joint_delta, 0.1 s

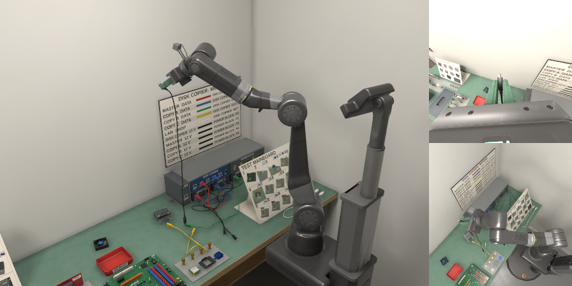R joints -40 18 39 -14 71 14, 574 284 733, 74 33 -58, 41 -91 0, 10. Torso joints 536. Base. Camera -664 1061 1189, 69 -57 -44, -65 -76 -4

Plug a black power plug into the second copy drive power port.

R536517483524498475490 B500500500
